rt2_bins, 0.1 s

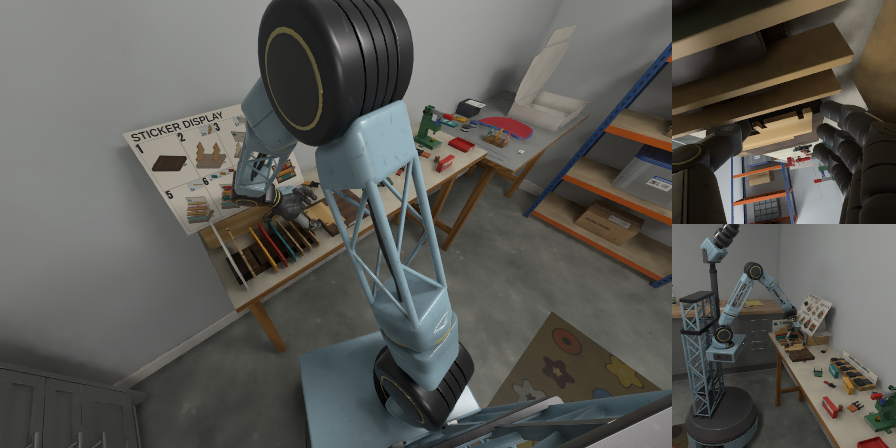R 622 109 903, 26 -62 -74, 97 13 22, 81, tips 0 -53 176, 30 51 178, 0 51 178, -30 51 178. Base. Camera 16 183 1508, 65 -18 -74, -27 -96 0

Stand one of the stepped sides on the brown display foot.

0 128 128 128 128 128 128 144 128 131 128 128 125 128 128 125 128 128 125 128 128 128 128
